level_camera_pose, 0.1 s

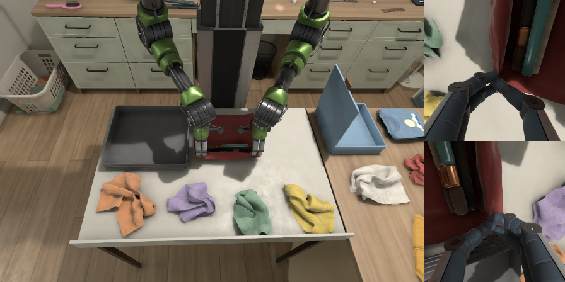R -15 820 490, 1 95 -33, 2 -33 -95, 0, tips 0 -6 146, 12 5 147, -12 5 148. L 200 821 497, 1 95 -32, -3 32 95, 0, tips 0 6 146, 12 -4 147, -12 -4 147. Base. Camera 868, 3 83 55, 100 -3 0
R496705373501595467502467405000t500500500i500500500m500500500 L550705374501595468497532595000t500500500i500500500m500500500 B500500500

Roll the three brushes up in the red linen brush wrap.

R496704374501593463503463407000t500510495i500491496m500490496 L550704376501593463497537593000t500490496i500509496m500508496
